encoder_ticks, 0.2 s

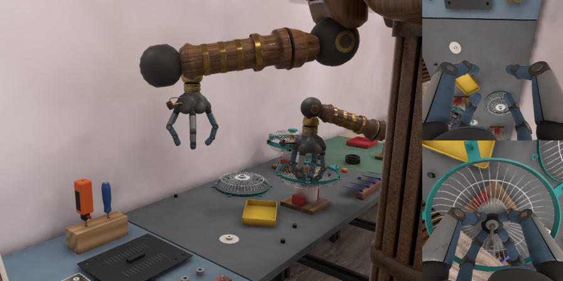R joints 45 38 -97 120 40 -109 134, 470 -36 121, 0 1 -100, 42 -91 -1, 42, tips 0 -32 178, 31 0 178, 1 29 178, -30 1 178. L joints 75 83 -94 116 82 -89 -73, 578 418 299, 0 0 -100, 41 91 0, 87, tips 0 54 179, 53 0 179, 0 -53 179, -53 0 179. Torso joints 476. Base. Camera -731 1031 653, 86 -45 -24, -47 -89 0
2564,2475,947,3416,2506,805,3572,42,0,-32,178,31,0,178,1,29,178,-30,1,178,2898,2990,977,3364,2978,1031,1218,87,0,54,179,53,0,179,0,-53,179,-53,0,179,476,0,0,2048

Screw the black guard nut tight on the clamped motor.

2573,2397,987,3417,2431,751,3783,27,0,-20,172,11,0,168,-1,12,169,-10,1,169,2898,2990,976,3364,2977,1031,1217,88,0,54,179,54,0,179,0,-53,179,-54,0,179,477,0,0,2048
